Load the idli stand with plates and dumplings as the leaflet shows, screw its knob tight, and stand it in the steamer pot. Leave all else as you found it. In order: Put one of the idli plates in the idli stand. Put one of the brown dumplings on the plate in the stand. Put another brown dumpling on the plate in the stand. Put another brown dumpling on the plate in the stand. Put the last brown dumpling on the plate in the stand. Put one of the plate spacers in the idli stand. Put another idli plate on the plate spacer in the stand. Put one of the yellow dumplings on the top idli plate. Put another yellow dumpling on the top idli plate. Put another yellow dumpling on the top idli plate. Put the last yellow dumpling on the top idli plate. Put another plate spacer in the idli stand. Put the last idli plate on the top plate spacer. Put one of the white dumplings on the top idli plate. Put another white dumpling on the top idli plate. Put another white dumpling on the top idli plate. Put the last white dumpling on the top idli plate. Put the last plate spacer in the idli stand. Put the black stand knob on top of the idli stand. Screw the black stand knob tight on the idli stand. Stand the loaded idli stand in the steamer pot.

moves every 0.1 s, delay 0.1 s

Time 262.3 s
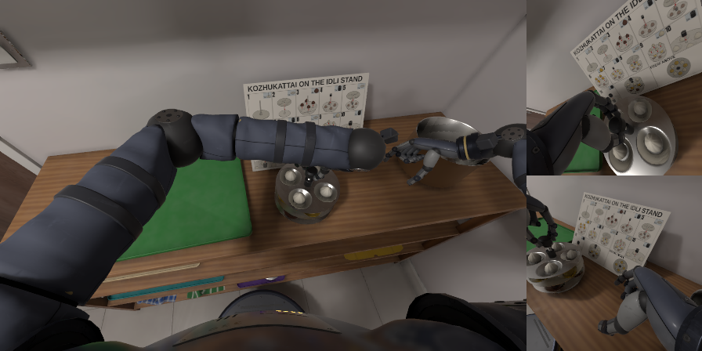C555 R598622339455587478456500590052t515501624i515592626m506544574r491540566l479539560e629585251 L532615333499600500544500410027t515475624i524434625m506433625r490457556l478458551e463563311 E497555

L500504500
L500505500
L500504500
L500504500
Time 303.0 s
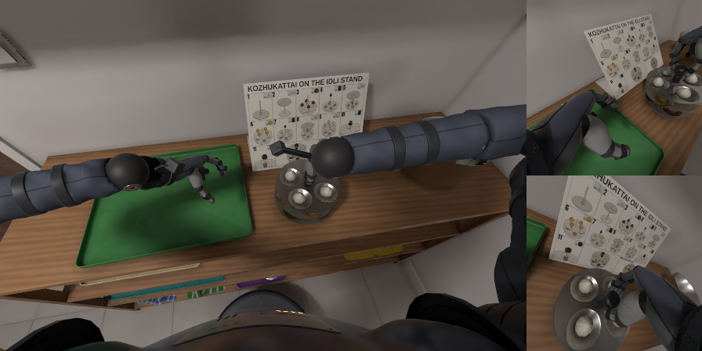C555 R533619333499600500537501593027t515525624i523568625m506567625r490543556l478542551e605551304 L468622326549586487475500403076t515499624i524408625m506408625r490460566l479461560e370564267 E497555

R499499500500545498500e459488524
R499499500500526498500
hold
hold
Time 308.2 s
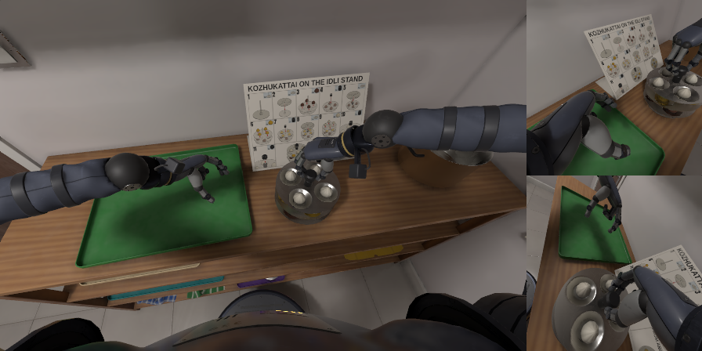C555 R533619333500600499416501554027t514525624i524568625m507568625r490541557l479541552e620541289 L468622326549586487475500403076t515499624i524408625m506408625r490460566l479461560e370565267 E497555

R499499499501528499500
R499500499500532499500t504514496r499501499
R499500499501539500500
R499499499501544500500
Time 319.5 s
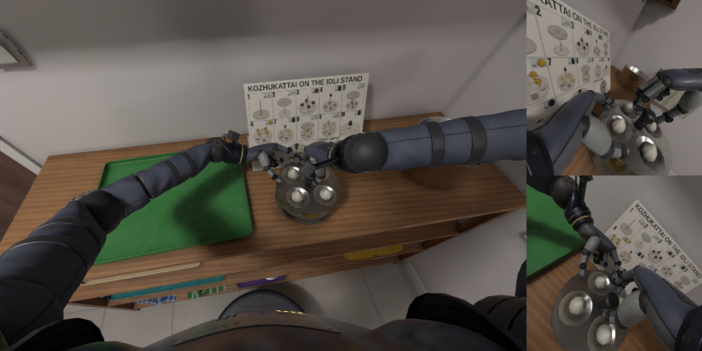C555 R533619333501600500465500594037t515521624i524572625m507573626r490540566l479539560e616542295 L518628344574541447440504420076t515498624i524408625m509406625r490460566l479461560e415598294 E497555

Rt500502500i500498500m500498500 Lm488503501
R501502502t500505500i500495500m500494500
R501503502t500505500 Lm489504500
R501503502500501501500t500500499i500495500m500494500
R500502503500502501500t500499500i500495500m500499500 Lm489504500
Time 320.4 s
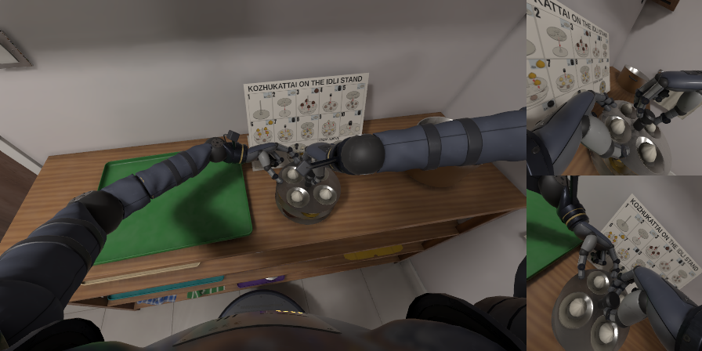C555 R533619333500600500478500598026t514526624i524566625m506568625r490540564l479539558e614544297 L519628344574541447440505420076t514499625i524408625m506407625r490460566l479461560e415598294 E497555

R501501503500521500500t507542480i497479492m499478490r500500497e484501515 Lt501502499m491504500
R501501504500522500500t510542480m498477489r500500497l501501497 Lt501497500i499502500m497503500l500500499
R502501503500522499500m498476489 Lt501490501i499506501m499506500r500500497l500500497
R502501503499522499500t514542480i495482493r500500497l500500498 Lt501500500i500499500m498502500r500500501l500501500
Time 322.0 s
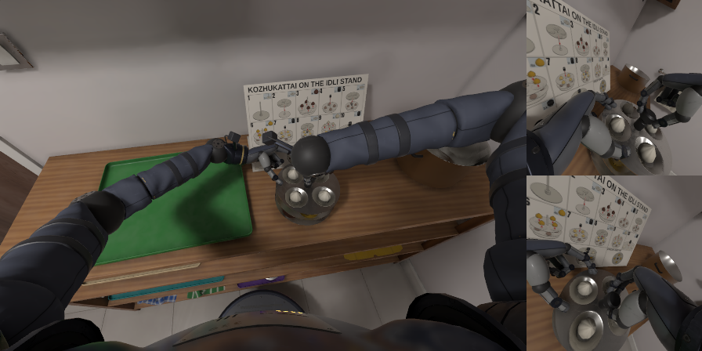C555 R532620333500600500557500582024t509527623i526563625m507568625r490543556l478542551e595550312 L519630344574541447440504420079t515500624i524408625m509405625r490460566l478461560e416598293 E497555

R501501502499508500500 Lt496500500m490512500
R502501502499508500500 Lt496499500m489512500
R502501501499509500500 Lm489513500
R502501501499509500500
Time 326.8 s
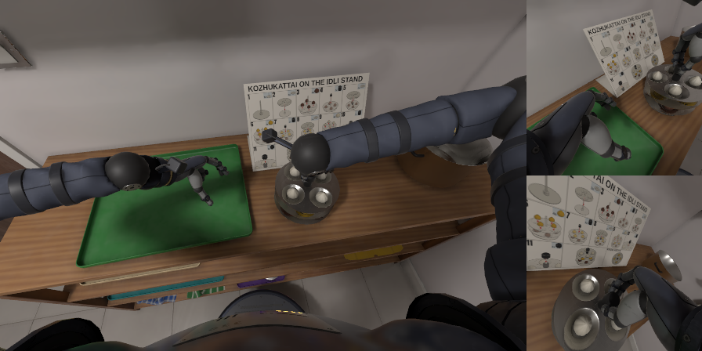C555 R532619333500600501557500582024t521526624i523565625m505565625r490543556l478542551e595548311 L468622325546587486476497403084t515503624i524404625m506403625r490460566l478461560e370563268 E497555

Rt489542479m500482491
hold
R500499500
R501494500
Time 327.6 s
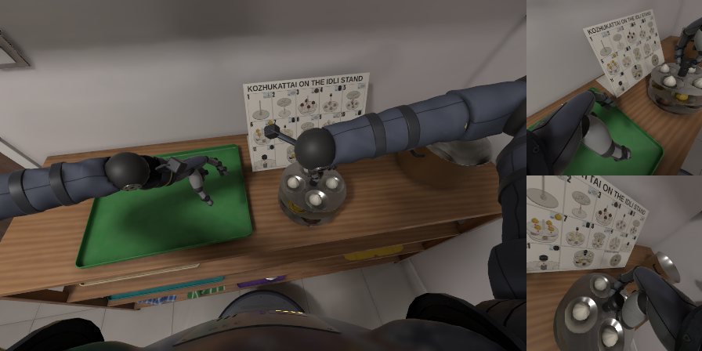C556 R534615333500600500556500583017t492531619i523556623m508570626r490543556l478542551e596546309 L468622324546587486476497403084t515503624i524404625m506403625r490460566l478461560e370563267 E497555

R522470506t525535486
R529473509t525536485
R535477510t524538484i497491496
R538475512500499499500t519540482i496487495e530492470
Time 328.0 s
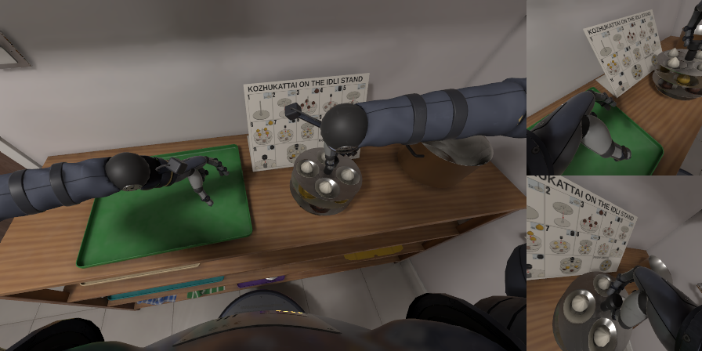C556 R547604337499600500556500583023t506527623i525562624m508569626r490543556l478542551e610540299 L468622324546587486476497403084t515503624i524404625m506403625r490460566l478461560e370563268 E497555

R540474512e530493467
R542474512i497483492e529495465
R543475512500499500500e527498464
R543476512e522500467
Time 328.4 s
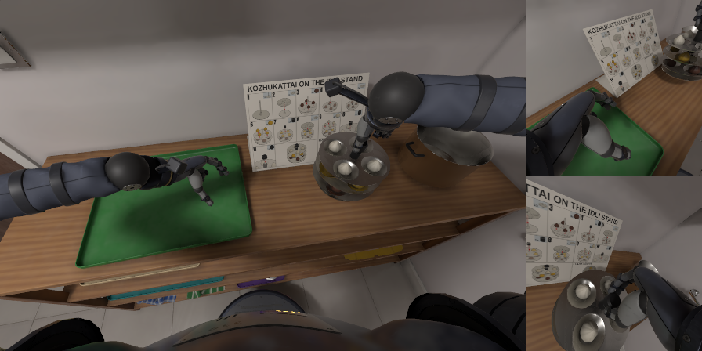C555 R566595344500600500555500584024t514526624i524563624m507567626r490543556l478542551e623538284 L468622325546587486476497403084t515503624i524404625m506403625r490460566l478461560e370563268 E497555

R543476513e518501470
R543477513e515503473
R543477513500499500500e513504475
R544478513e510504479
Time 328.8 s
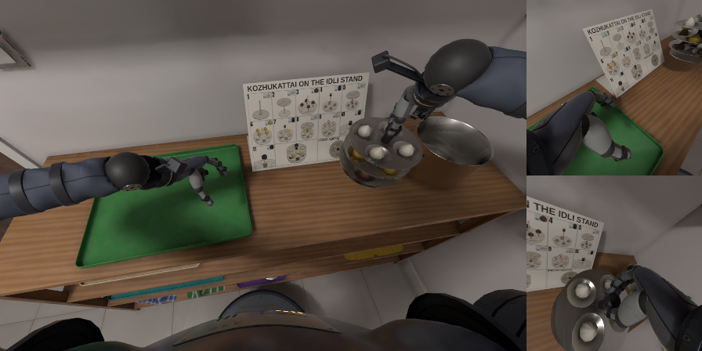C556 R583588349499600500554501584024t514526624i524563624m507567626r490543556l478542551e629539274 L467622325546587486476497403084t515503624i524404625m506403625r490460566l478461560e370563268 E497555

R544479512e508504482
R544480513501499499500e506502485
R544480513e504501489
R544481513e503501492
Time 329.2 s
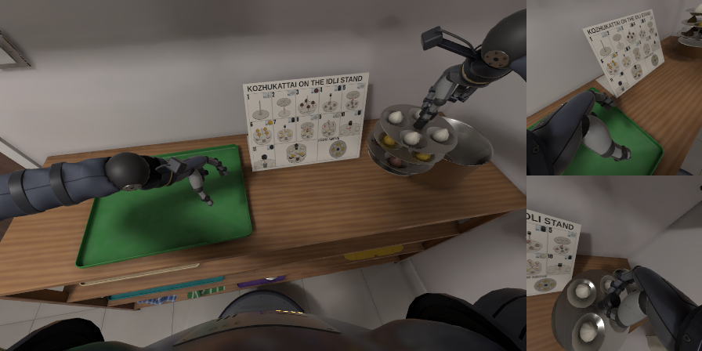C556 R606581356500600499553501585024t514526624i524563624m507567626r490543556l478542551e633541265 L467622325546588486476497403084t515503624i524404625m506403625r490460566l478461560e370563268 E497555

R544482513e502500494
R544484512500499500500e500498499
R543485512e499497502
R540487512e498498505
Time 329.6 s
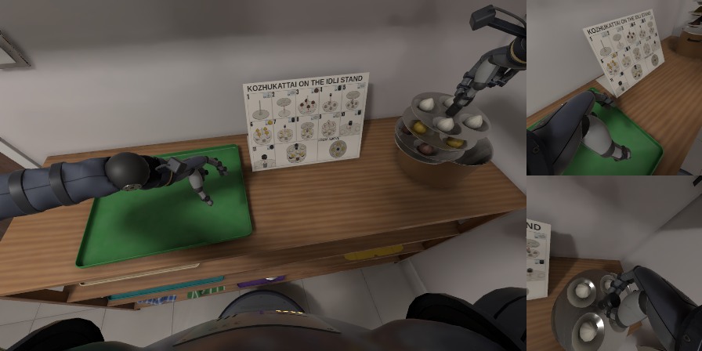C556 R624577362499600499552501585024t514526624i524563624m507567626r490543556l478542551e633541263 L467622325546588486476497403084t515503624i524404625m506403625r490460566l478461560e370563268 E497555

R537490511t508542479i497482493m498476487e498499504
R534492510e497497507
R530493509501500499500e497497506
R527495507e497497508
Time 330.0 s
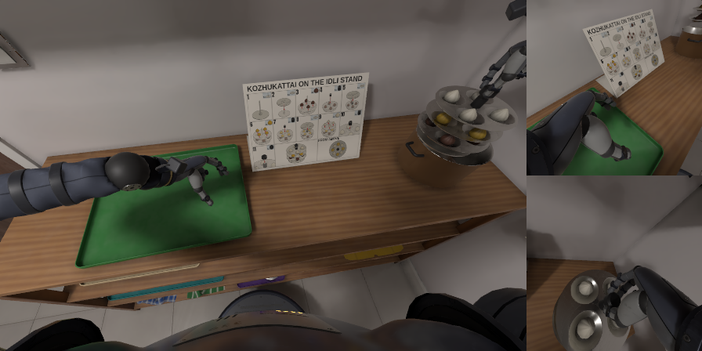C556 R641575367499600499552501585022t519527624i524564624m499565625r490543556l478542551e632541266 L467622324546588486476497403084t515503624i524404625m506403625r490460566l478461560e370563268 E497555

R524497506500499499500t500541480i496481493m506481490e496498508
R520500505e496500508
R516501505t498541480m505480489e496500507
R513501504e496498506 L498499499
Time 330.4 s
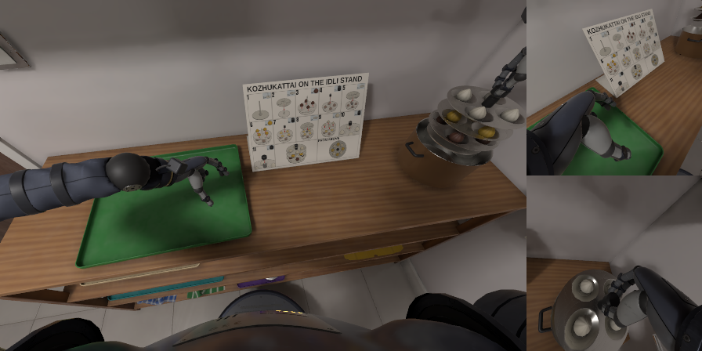C556 R653579371500600499551501586023t520527624i523565625m504566625r490543556l478542551e630541271 L467622324546588486476497403084t515503624i524404625m506403625r490460566l478461560e370563268 E497555

R510501502t498541480
R507500500
R504497500
hold
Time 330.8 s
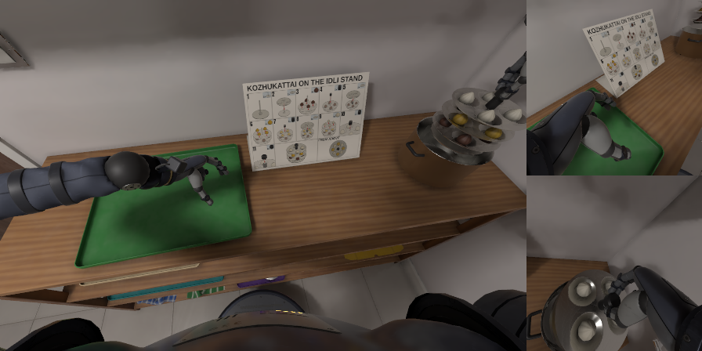C556 R657581372500600499551501586024t514527624i523564625m507568626r490543556l478542551e629540272 L467622325546588486476497403084t515503624i524404625m506403625r490460566l478461560e370563268 E497555

R498494498
hold
Rt507541481i498483493
hold
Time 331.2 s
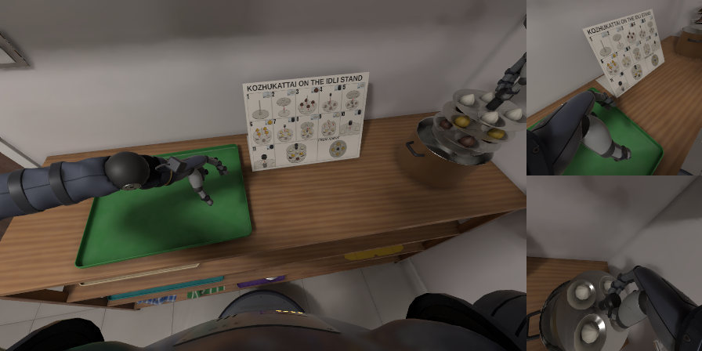C556 R658581372500600499551501586024t511527624i524563624m508569626r490543556l478542551e629540273 L467622325546588486476497403084t515503624i524404625m506403625r490460566l478461560e370563268 E497555

hold
R497491497
R496490495t509541480m497475487
R496490495
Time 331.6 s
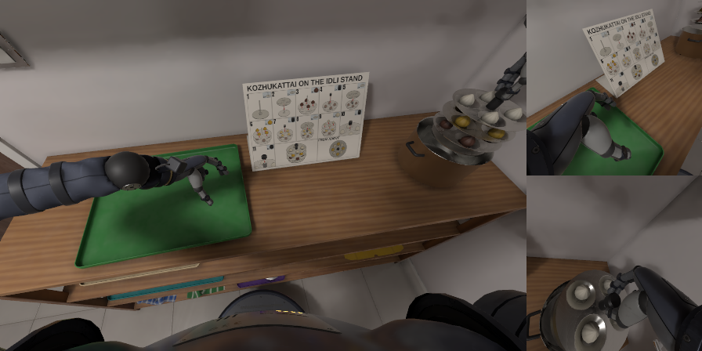C556 R657581372500600499551501586024t512527624i525562624m507568626r490543556l478542551e629540272 L467622325546588486476497403084t515503624i524404625m506403625r490460566l478461560e370563268 E497555

hold
R497492498
hold
hold
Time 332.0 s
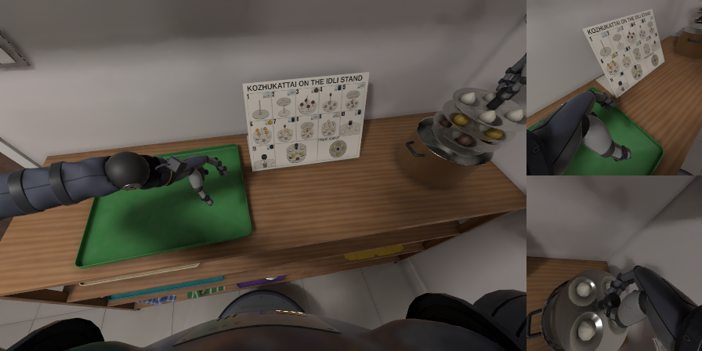C556 R657580372500600499551501586024t515527624i524563624m505568625r490543556l478542551e630540272 L467622325546588486476497403084t515503624i524404625m506403625r490460566l478461560e370563268 E497555

hold
hold
R496497499
R494502501
R494508501
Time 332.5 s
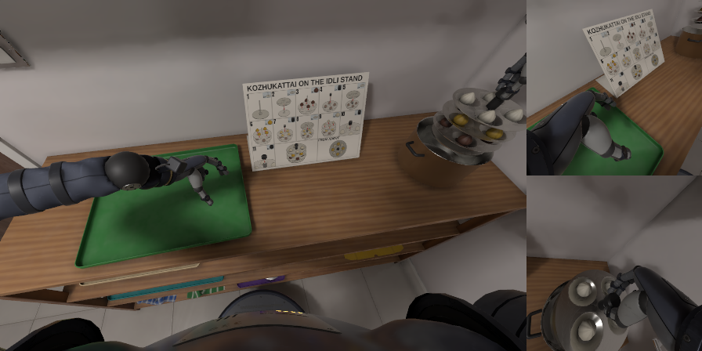C555 R657581372500600499551501586024t515527624i524563624m505568625r490543556l478542551e630541272 L467622325546588486476497403084t515503624i524404625m506403625r490460566l478461560e370563268 E497555

R496511501
R498515499
R498518498
R498521497
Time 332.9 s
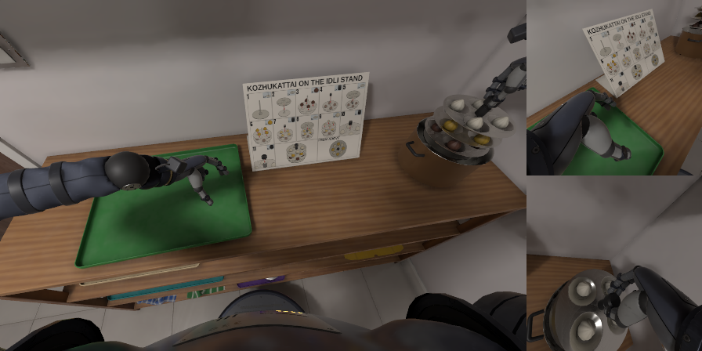C556 R656589373500600499551501586024t515527624i524563624m505568625r490543556l478542551e630543272 L467622325546588486476497403084t515503624i524404625m506403625r490460566l478461560e370563268 E497555

R498523498
R498523498
R497521498e500504502
R497517498e499501501
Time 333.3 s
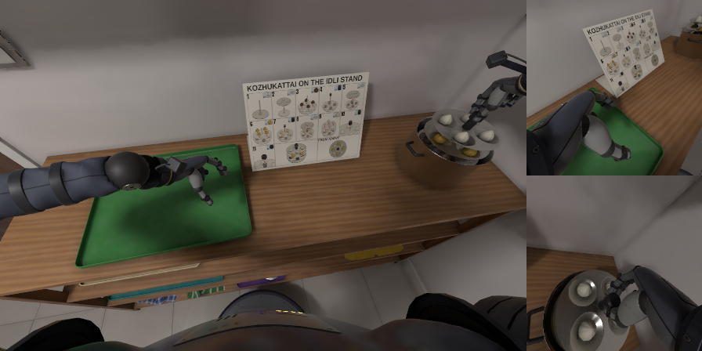C556 R656602373500600499551501586024t515527624i524563624m505568625r490543556l478542551e630546272 L467622325546588486476497403084t515503624i524404625m506403625r490460566l478461560e370563268 E497555

R498515498
R498512498
R498510498
R499508498
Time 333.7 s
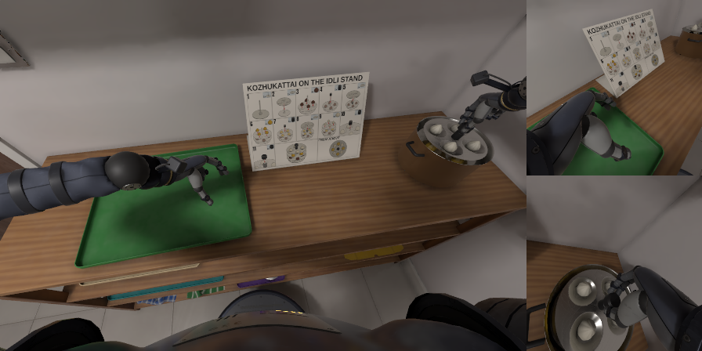C556 R655613373500600499551501586024t515527624i524563624m505567625r490543556l478542551e629548274 L467622325546588486476497403084t515503624i524404625m506403625r490460566l478461560e370563268 E497555

R499505498
R498502498
R498499498
R499498498500500500500
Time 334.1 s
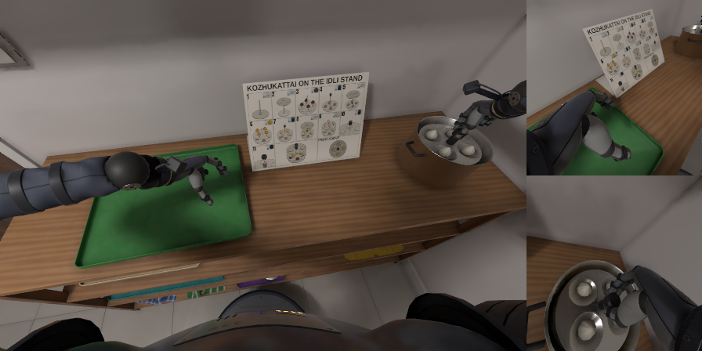C556 R656617373500600499551500586024t516526624i524563624m505567625r490543556l478542551e629550274 L467622325546588486476497403084t515503624i524404625m506403625r490460566l478461560e370563268 E497555

hold
hold
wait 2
Re501509498 Le500499500
Re501514497
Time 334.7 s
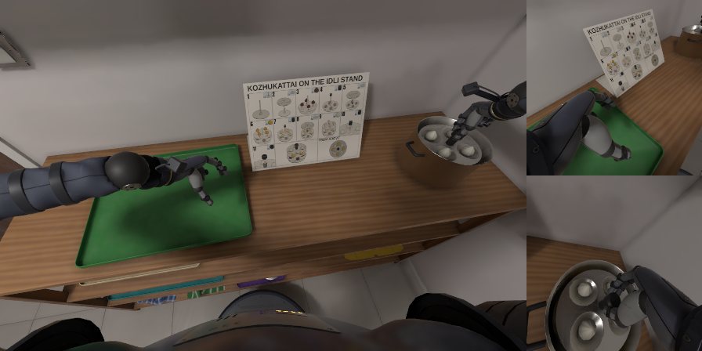C555 R656617373500600500551500586024t516526624i524563624m505567625r490543556l478542551e629552274 L467622325546588486476497403084t515503624i524404625m506403625r490460566l478461560e370563268 E497555

Rt504542479i496483493e501512498
Re500511497
hold
Re500510500
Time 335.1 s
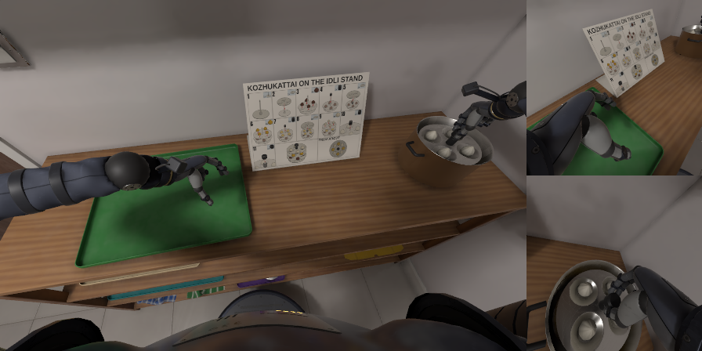C556 R656618373500600499551500586024t515526624i523563624m505567625r490543556l478542551e630556273 L467622325546587486476497403084t515503624i524404625m506403625r490460566l478461560e370563268 E497555

Re499516497
hold
R499496499e498512499
Re498514501
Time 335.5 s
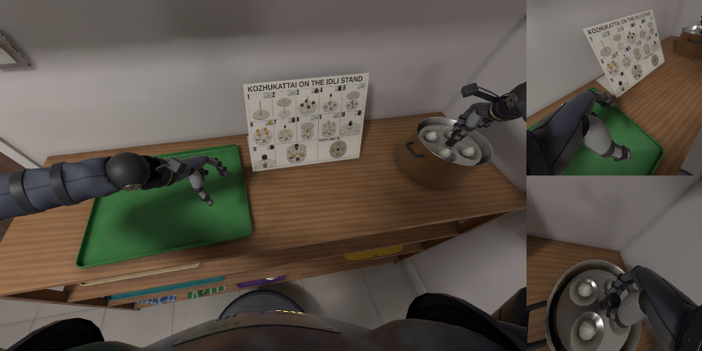C555 R656618373500600499551500586024t515526624i523563624m505567625r490543556l478542551e629561273 L467622325546588486476497403084t515503624i524404625m506403625r490460566l478461560e370563268 E497555

Re498512501
Re497513500
Re496515501
Re495515501
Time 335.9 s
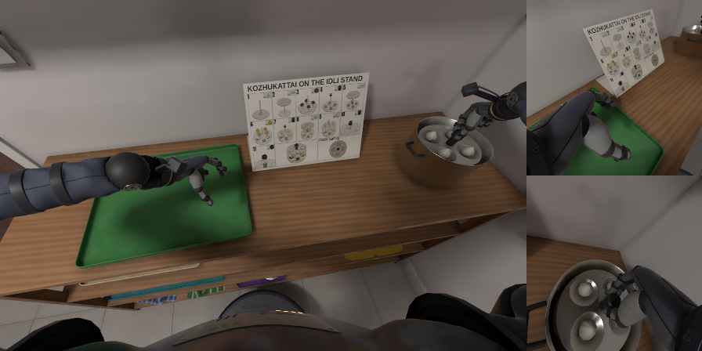C555 R656618373500600499551500586024t515526624i523563624m505567625r490543556l478542551e628567272 L467622325546588486476497403084t515503624i524404625m506403625r490460566l478461560e370563268 E497555

Re494516502
Rt504542480m500476489e494514503
Re493515503
Re491517504
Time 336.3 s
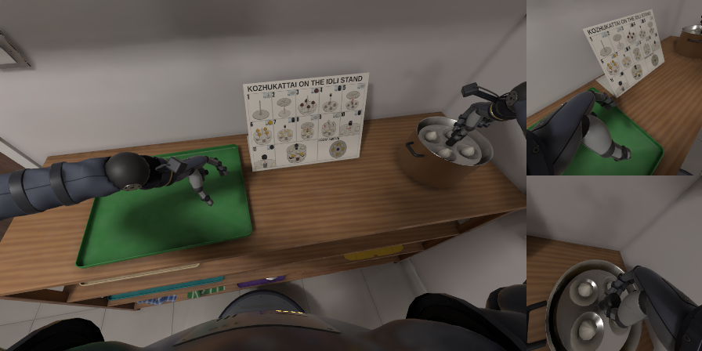C555 R656618373500600499551500586024t514527624i522563624m504567625r490543556l478542551e625576274 L467622325546588486476497403084t515503624i524404625m506403625r490460566l478461560e370563268 E497555

Re490517505
R500495499e488517506
Re486517508
Re485516509
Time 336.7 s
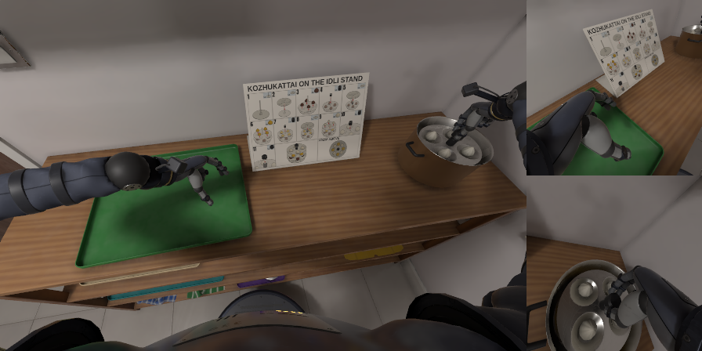C555 R656618373500600500551500586024t514527624i522563624m504567625r490543556l478542551e622582275 L467622325546588486476497403084t515503624i524404625m506403625r490460566l478461560e370563268 E497555

Re486513509
hold
hold
hold
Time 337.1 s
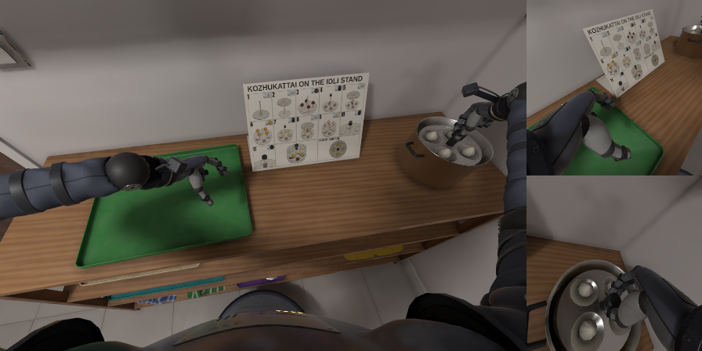C555 R656618373500600500551501586024t514527624i522563624m504567625r490543556l478542551e617588278 L467622325546588486476497403084t515503624i524404625m506403625r490460566l478461560e370563268 E497555

R499494499
Rt503542480i498483494m501476488
hold
hold
Rm505474487
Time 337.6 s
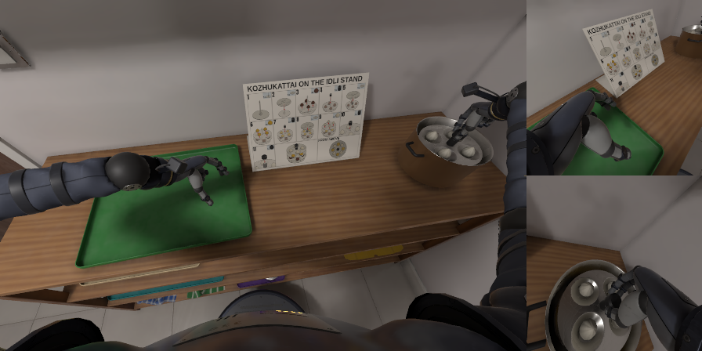C556 R656618373500600499551501586023t513527624i521563624m499567625r490543556l478542551e616588278 L467622325546588486476497403084t515503624i524404625m506403625r490460566l478461560e370563268 E497555

hold
hold
Rm501476488
R498498499t502533487i499487495m500482492
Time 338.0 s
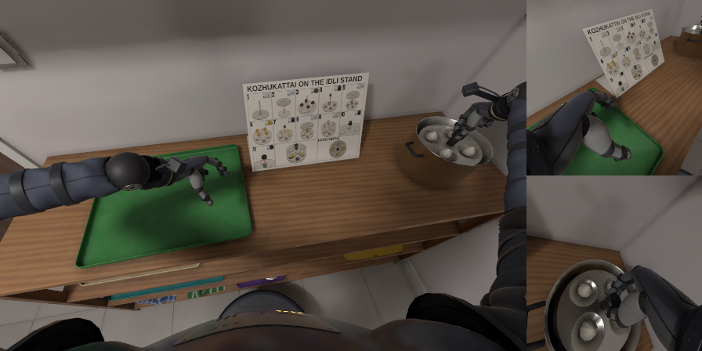C555 R656618373500600500551500586024t513526624i522563624m506567625r490543556l478542551e616587278 L467622325546588486476497403084t515503624i524404625m506403625r490460566l478461560e370563268 E497555

R498499499t500512497i499496499m498493498
Rt501500500i500502500m494501500
Rt502498500i500503500m497501500
R500500499t502498500i500504500m499502500
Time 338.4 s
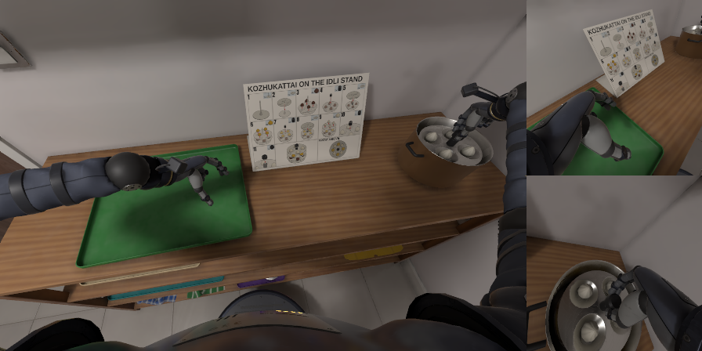C555 R656618373500600500551500586026t511525624i522563625m507569625r490543556l478542551e617588279 L468622325546587486476497403084t515503624i524404625m506403625r490460566l478461560e370563268 E497555

Rt501497499i500505500m500503499
Rt501489500i500513501m500512500r500498504l501498502
Rt501483500i501519501m500518500l500499503
Rt501487500m500512500r500498507l501498506
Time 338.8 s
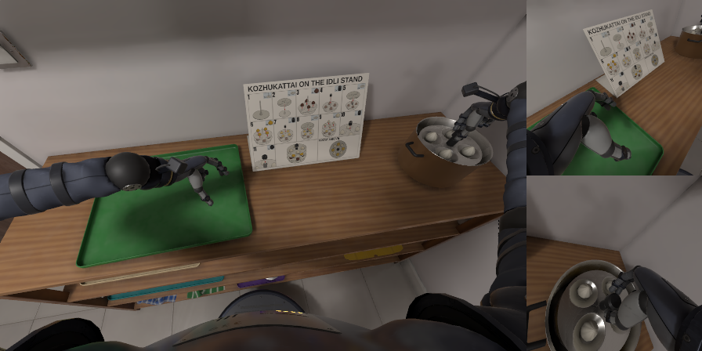C555 R656618373500600500551500586038t513520624i523571625m506575625r490543557l478541552e617587279 L468622325546587486476497403084t515503624i524404625m506403625r490460566l478461560e370563268 E497555

Rr500500504
Rm501500500r500500504l500500503
Rt501500500l500500502
Rr500500502l500500502
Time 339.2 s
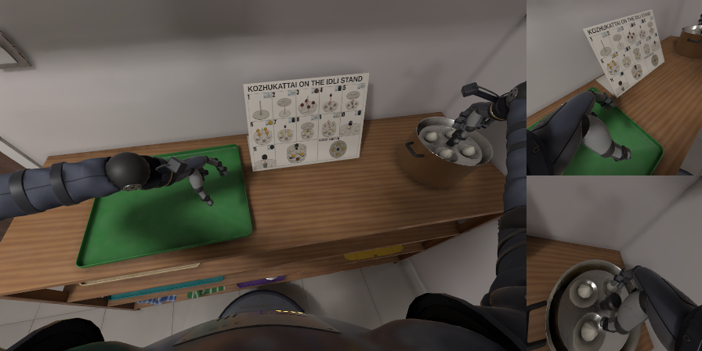C555 R656618373500600499551501586064t515507624i524586625m506587625r490541564l478539558e617587279 L468622325546587486476497403084t515503624i524404625m506403625r490460566l478461560e370563268 E497555

hold
R500499500r500499501
hold
R500498499
R500497499
R500494500
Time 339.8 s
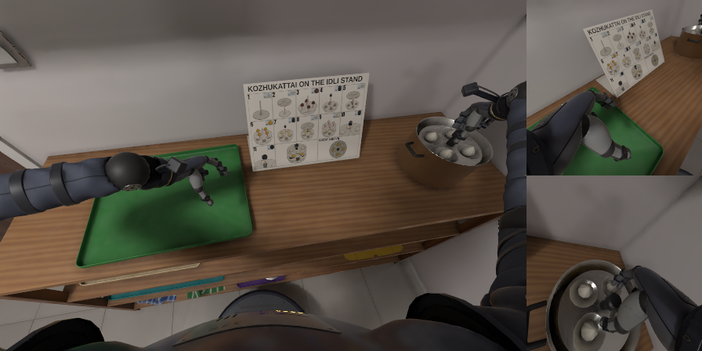C555 R656617373500600499551501586064t515507624i524586625m507587625r490540566l478539559e617587279 L468622325546587486476497403084t515503624i524404625m506403625r490460566l478461560e370563268 E497555

R500485500
R499475499
R494464497
R488458494
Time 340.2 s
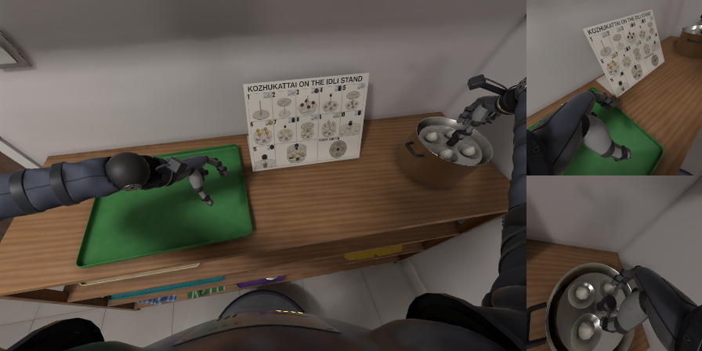C555 R656611373500600499551501586064t515507624i524586625m507587625r490540566l478539559e618585280 L468622325546587486476497403084t515503624i524404625m506403625r490460566l478461560e370563268 E497555

R479462489
R471469485
R469479484
R471488485
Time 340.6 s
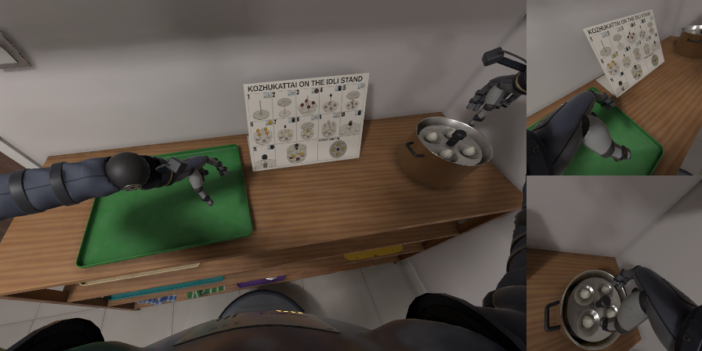C555 R647595368500600500551500586064t515507624i524586625m507587625r490540566l478539559e620583278 L468622325546587486476497403084t515503624i524404625m506403625r490460566l478461560e370563268 E497555

R477493488
R483495492
R491498496
hold
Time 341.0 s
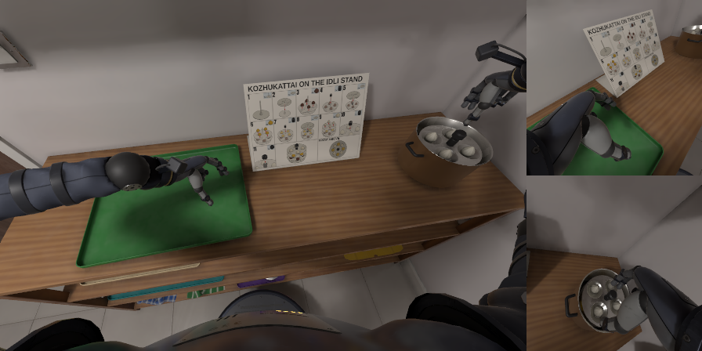C555 R637590363500600500551500586064t515507624i524586625m507587625r490540566l478539559e621586275 L468622325546587486476497403084t515503624i524404625m506403625r490460566l478461560e370563268 E497555

hold
R500500500
hold
hold
R500500500
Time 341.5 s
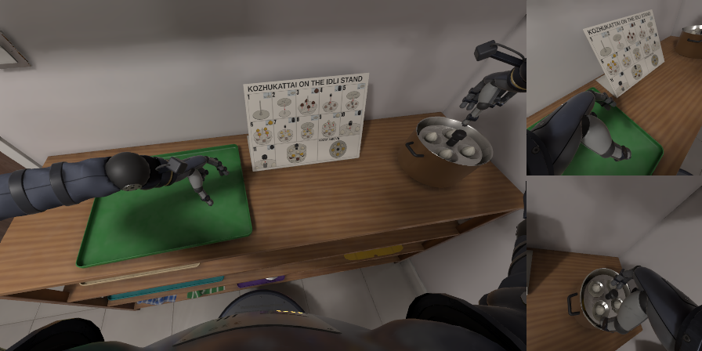C555 R636590363500600499551501586064t515507624i524586625m507587625r490540566l478539559e620586275 L468622325546587486476497403084t515503624i524404625m506403625r490460566l478461560e370563268 E497555

R501502501
R502502502
hold
hold
hold
